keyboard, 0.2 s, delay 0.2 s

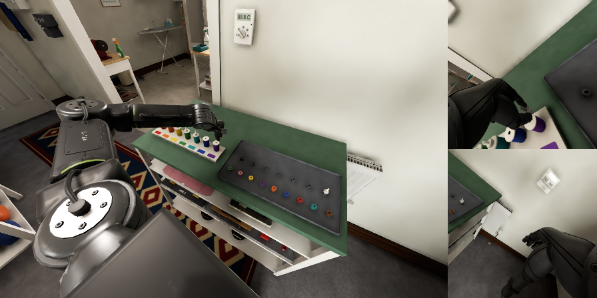R 535 276 -87, 0 100 0, 61 0 79, 81, tips 13 -10 103, 18 89 104, 3 90 105, -11 90 102, -24 88 86. L -21 452 513, 3 100 4, -38 5 -92, 4, tips 13 -27 104, 13 -50 105, 6 -38 53, -8 -36 47, -19 -35 42. Base. Head 38 46. Camera 558, 0 72 70, 100 0 0

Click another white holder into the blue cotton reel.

L> a17 f4 w9 q1 x4
